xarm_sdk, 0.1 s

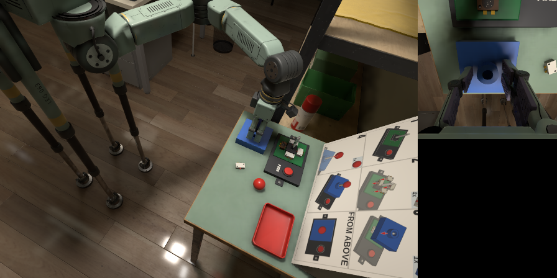R 708 158 46, 0 -1 -100, 6 -100 1, 50. Base. Camera 757 -349 617, -23 55 -80, 87 49 8
arm.set_servo_cartesian([707.5, 157.7, 46.4, 179.5, 0.1, 3.3])
arm.set_gripper_position(355)
base.move(0.0, 0.0, 0.0)

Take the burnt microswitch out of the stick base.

arm.set_servo_cartesian([707.5, 157.7, 52.4, 179.5, 0.0, 3.3])
base.move(-0.1, 0.2, 0.0)
